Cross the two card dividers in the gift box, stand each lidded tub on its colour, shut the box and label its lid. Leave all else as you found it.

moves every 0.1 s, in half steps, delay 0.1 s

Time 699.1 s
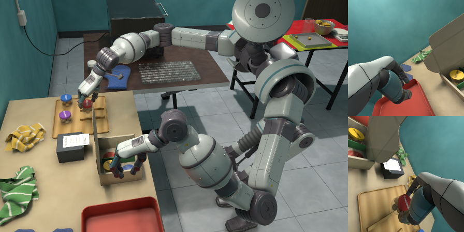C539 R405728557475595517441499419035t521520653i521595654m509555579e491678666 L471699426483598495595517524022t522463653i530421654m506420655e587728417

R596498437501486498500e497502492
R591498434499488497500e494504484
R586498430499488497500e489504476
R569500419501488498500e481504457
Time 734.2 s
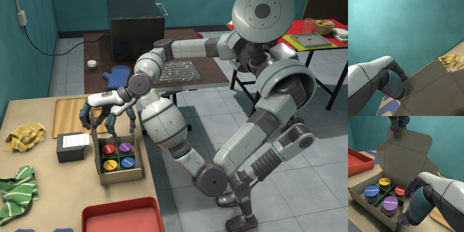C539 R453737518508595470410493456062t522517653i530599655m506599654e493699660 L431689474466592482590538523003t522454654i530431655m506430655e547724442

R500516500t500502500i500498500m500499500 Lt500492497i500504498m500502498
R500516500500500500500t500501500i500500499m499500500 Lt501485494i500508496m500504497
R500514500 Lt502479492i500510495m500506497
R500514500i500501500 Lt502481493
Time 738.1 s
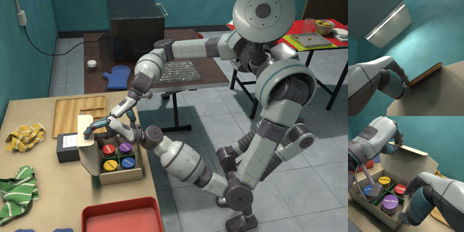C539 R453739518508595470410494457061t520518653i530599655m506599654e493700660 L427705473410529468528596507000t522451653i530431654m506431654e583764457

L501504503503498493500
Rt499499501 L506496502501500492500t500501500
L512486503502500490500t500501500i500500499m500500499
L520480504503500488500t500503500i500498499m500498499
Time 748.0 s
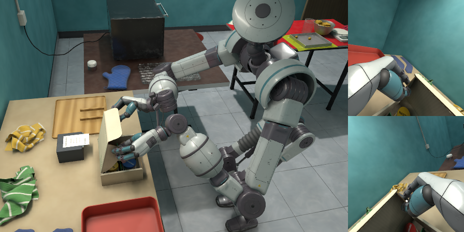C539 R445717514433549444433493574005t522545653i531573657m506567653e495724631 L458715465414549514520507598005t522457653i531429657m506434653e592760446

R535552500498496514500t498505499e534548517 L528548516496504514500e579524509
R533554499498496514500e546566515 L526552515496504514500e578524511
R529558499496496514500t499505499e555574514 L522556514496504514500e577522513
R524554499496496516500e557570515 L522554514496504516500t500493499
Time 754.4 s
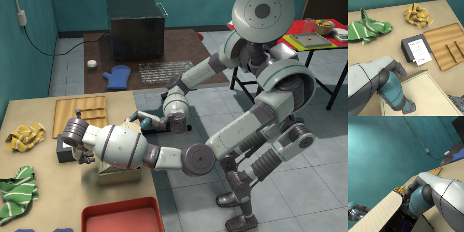C539 R456736519424529441436482574005t522543653i530568655m506568653e516749641 L432733481556564553573432505087t521496653i530389655m506388654e533702444

Rt500506499i499494498 L515516506498502504500
R500498500t500502499i500498499 L509510504e514506488
R500498500501498498500t500499500i500501500 L506506502499500502500e508502491
Rm500501500 Le508502492
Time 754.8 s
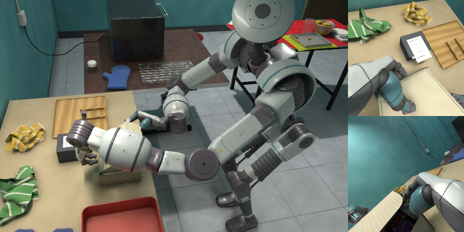C539 R456736519424529441435482574005t522543654i530568655m506568653e516749641 L434736482555566551575434505087t521496653i530389655m506388654e536705441

R502498501t501499500i500501500m500502500
R513498505i500501500m500502500
R525498508t500497500i500503500m500504500 Lt500499500
R540500513502500501500t500493500i500508500m500507501e522518509
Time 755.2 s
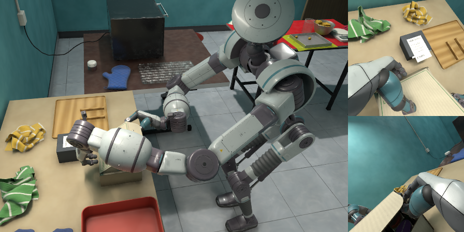C539 R457736519425530441435482574008t523541654i530570655m506569653e517749642 L435736482555566552575434505088t521497653i530389655m506388654e536705441

R548500516504498502500t499499500i500504500m500502501e537530511 Lt500498500
R550500515508496506500t499498500i500505500m500504501
R549500512515494511500t499497499i500505499m500506500
R545500511523492516500t500492499i500508499m500510500 Lt500498500
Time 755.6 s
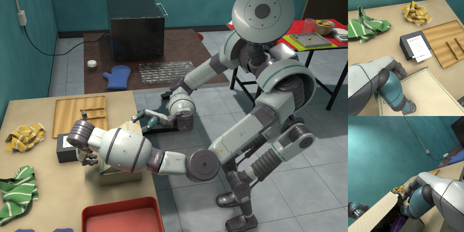C539 R466735522426530441434479572017t522538654i530575655m506574654e522753644 L435736482555566552575434505088t521497653i530389655m506388654e536705441

R544500510529488519500i500508500m500509501e493478536
R541500506531488520500t500496500i500506500e487472536 Lt501497500
R539498506533488520500m500502500e487474531
R533498499532490522500e488480519
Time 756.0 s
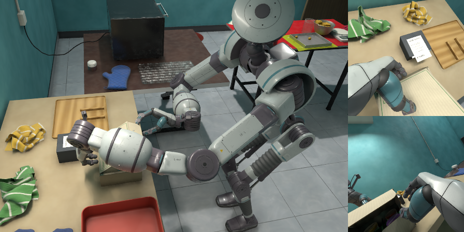C539 R475735524426532441433458561034t522531653i530584655m506585655e522750651 L435736482554566552575434505088t521496653i530389655m506388654e537705441

R525496493532494522500e485482509
R515494485532496522500e481484494
R510492481532498522500e479486487 Lt500498501
R509492478531500524500e479486482
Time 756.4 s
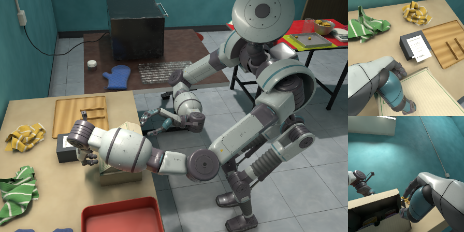C539 R481735524424534445438438548035t522530653i530585655m506585654e519746653 L435736482554566552575434505087t522496653i530389655m506388654e537705441

R509492478531502524500e479484482 Lt499498501
R509494480531502524500e478484484 Lt499498500
R507494479532500522500e478484486
R504494476532502522500e477484482
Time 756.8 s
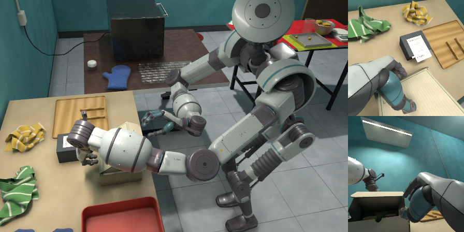C539 R483733520417531454453417529035t522530653i530585655m506585654e514743649 L435736482554566552575434505087t522495654i530389655m506388654e536705441

R500492470532504522500e477484473
R496492459532508522500e477488458 Lt499499500
R487494453531510520500e477492447
R481494448528512516500e477494440
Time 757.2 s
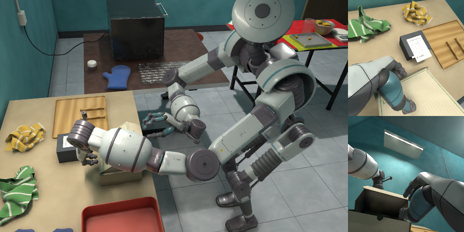C539 R482731514411527463468406510035t522530653i530585655m506585654e510740643 L435736482554566552575434505087t522495653i530389655m506388654e536705441

R476500453524512515500e482494445
R478508465517508511500e489496460
R481518479508504506500e494498478 Lt498499500
R481524490504502502500 L502502501501500503500
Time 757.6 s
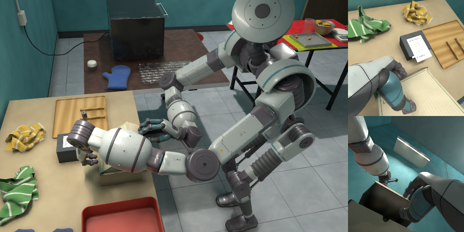C539 R478730506406522474478402497035t522530653i530586655m506585654e506739632 L435736482554566552575434505087t522496653i530389655m506388654e537705441

R483524495 L502502501500500504500
R484528496
R486528496m500500501 L502502501498500506500
R488528497 L502502501499500508500
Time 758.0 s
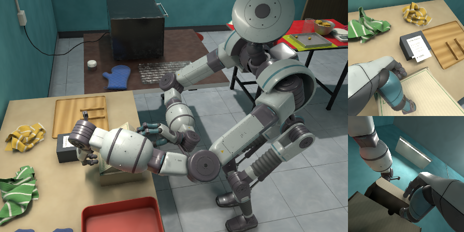C539 R475735504405521476480402494035t522530653i530586655m506585654e506740630 L435737482553567552576435505087t521495653i530389655m506388654e537706440

R490524498e500500500 L504502502499500508500
R490520498i500499500 L504502500500500506500t500500499
R490514498 L502502501500500506500
R490512498 L502504501t500501500
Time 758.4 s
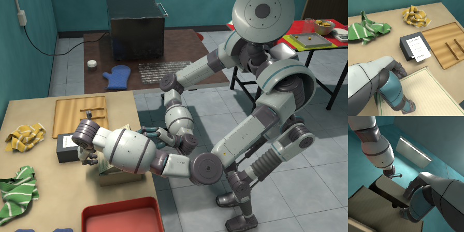C539 R473740503405521476480402495036t522530653i530586655m506586655e507741630 L435737482550570551579440506086t520495653i530389655m506387654e540707438

R487510499 L504504502498500504500t501501500
R487508499i500498500 L504504502498500504500
R489506500 Lt501501500m500503500
Rt500499501
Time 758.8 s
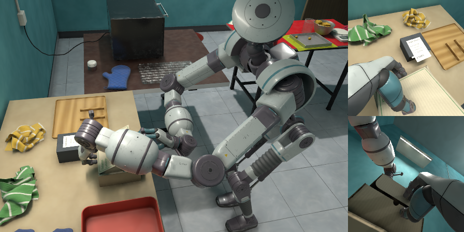C539 R472742503405521476480402495034t522532653i530586655m506585655e507741630 L436737482547573550582443506088t521496653i530388655m506386654e542708436

Rt500498501 Lm500504501
hold
Ri499498500 Lm500505501
R492504499t500496501 Lt500500501
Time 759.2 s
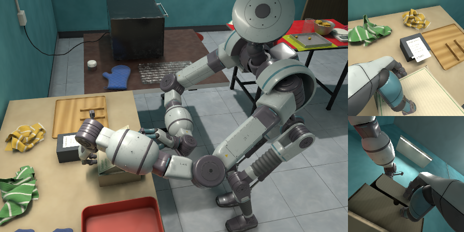C539 R472742503405521476479402495033t522533653i530585655m506585655e507742630 L436737482547573550582443507089t521496653i530388655m506386655e542708436

R492506499 L504504502500500500500
R492510499 L504506502500500504500i500502500m500505500
R494516500 L506508502499500508500i500501500m500502500
R496520500t500497501i501500500 L507508503498500510500t500496500i500503500
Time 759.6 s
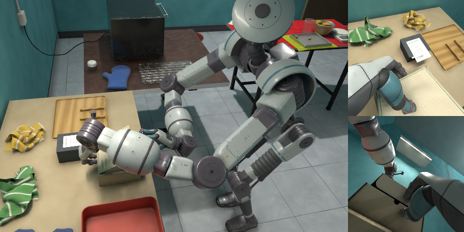C539 R472743503405521476479402495033t521531653i529584655m506585655e508742630 L436737482545574550584445507089t522497654i530388655m506387655e543709436

R497520501 L507508503497500512500t500494500i500503500
R501520503t500498500 L507508503497500512500
R507516503i500501500e503502499 L506508502498500510500
R512510507t500502500i500502500 L506508502499500508500
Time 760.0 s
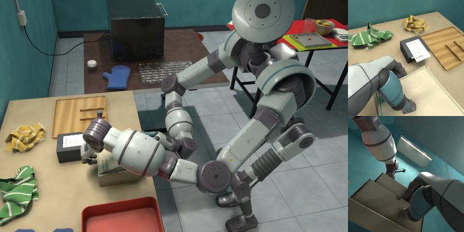C539 R473747503405521476480402494036t521528654i530583655m506585655e509744630 L436738482538579548588453508087t522495654i530389654m506387655e547711433

R516498518t500502500 L504506502499500508500t499497500
R519490532t500504499i500499500m500497499 L504508502500500506500t499498500i500501500m500501500
R520478545t500507499i500496500m500494499 L504506502500500506500t499499500
R517474553e499484549 L504506502500500506500t499500500m500499500
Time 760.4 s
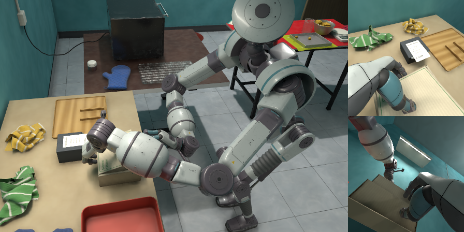C539 R476746508405521476479402494032t521531653i530584654m506584654e510744633 L437739482534581547590457508086t522495654i530389654m506387655e549712431

R511476546t500502500i500499500m500501500e495482543 L504506502i500500501
R506482531t500504499i500498499m500499500 L504506502498500504500t499501500
R503492514t500501500i500498500 Lt499500500i500501500m500501500
Rt500501500i500499500m500499500 Lt499497500i500503500m500502500
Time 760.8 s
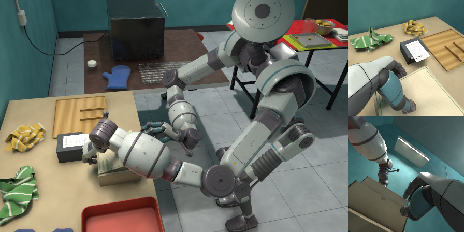C539 R479742516405522476479402494024t521537653i530580654m506581654e509741642 L437739482532583546591460509087t522495654i530388655m506387655e551713430

Rt500504499i500497500m500499500 Lt499494500i500505500m500503500
R500500500t500499500i500501500m500501500
R499500502t500502500i500499500m500499500 Lt499496500i500503500
R490494513502500496500t500498500i500501500m500501500 L502506501500500504500t499497500i500502500m500501500
R478486527502500490500t500503500i500498500m500499500 L502506501500498506500t499498500
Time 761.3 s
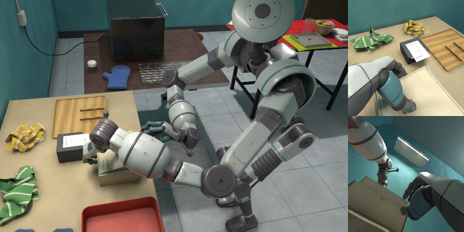C539 R478742516405522476479402494021t521538653i530579654m506580654e510741642 L437739482532583546591460509086t522495653i530389655m506388655e551714430

R460472548504498484500t500498500i500500501e489460561 L504508500498498510500t499499500i500501500
R446464566505498478500e487440581 L505508498496498514500
R432456578506498476500i500501500e488426595 L505510498496498516500
R428456578507498473500e494422597 L507508499495498517500
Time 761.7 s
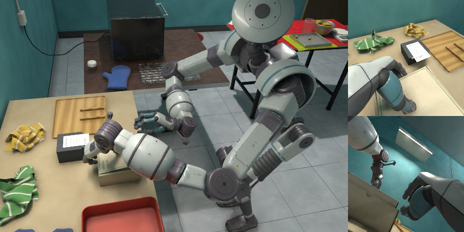C539 R469737527409534476467406491022t521537653i530579655m506579654e508733654 L437740482525586545594467511086t523495653i530389655m506389655e554715428

R417458567508498471500e493420584 L506512500497498518500t498500500i500499500
R408462548509498469500e489422563 L506510500497500518500t498499500i500501500
R404470527509500469500e483432534 L504512500496500516500t499500500
R410478512508500471500e479442513 L504512500496500514500t499501500i500499500
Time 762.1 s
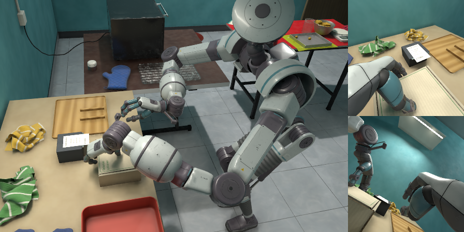C539 R453730539418553477449415485023t521536653i530579654m506579654e506717670 L438741482515589542597478512085t523494653i530389655m506389655e560718426

R434486502505500478500e481460503 L504510502497500512500t498500500i500501500
R461492499501500487500e487478499 L504510502498500510500t498501500i500499500
R483498499 Lm500499500
R492500499501500498500 Lt497502500
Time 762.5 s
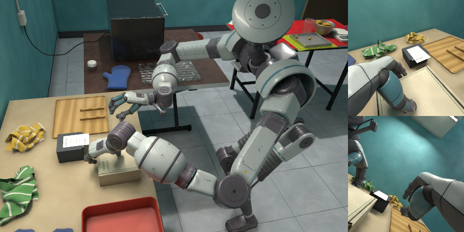C539 R441727540426564479438423483023t521536653i530579654m506579654e503709672 L438741482509591541598485512085t524495653i530389655m506389655e563719424

Lt496502500
hold
hold
L500500500500500500500t495503499
hold
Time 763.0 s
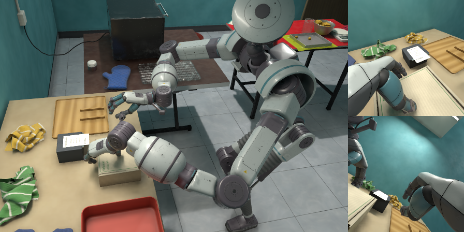C539 R441727540426564479438424483023t521536653i530579654m506579654e502708672 L438741482509591541598485512086t523495654i530389655m506388655e563719424

L498500499
Lt501499500
Lt502498501
L500504500
